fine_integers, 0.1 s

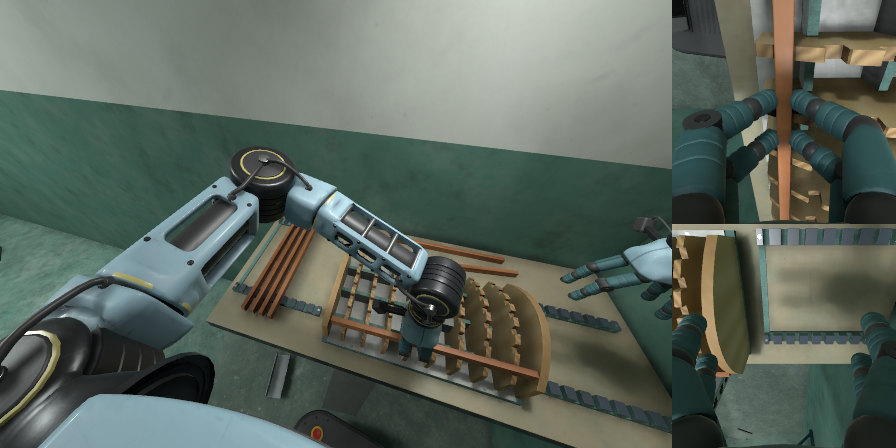R 531 -361 226, 0 0 -100, 14 -99 0, 112, tips 19 -66 131, 19 66 131, -19 66 131, -19 -66 131. L 349 -48 103, 2 -6 -100, 99 12 1, 5, tips 19 11 130, 19 -11 130, -19 -10 130, -19 11 130. Base. Camera 128 32 620, 65 29 -70, 41 -91 0
53128,-36120,22635,-31324,-2230,59,11170,1857,-6593,13092,1857,6563,13107,-1857,6599,13095,-1857,-6615,13125,34873,-4782,10258,20468,23087,-483,529,1864,1055,12995,1857,-1094,13010,-1857,-1049,13025,-1857,1104,12997,0,0,0

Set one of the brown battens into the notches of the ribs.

53147,-36130,22630,-31328,-2230,59,11170,1857,-6612,13092,1857,6597,13094,-1857,6574,13084,-1857,-6575,13059,34834,-4744,10159,20479,23081,-434,0,1864,858,12896,1857,-700,12812,-1857,-600,12824,-1857,709,12798,-24,3,-2
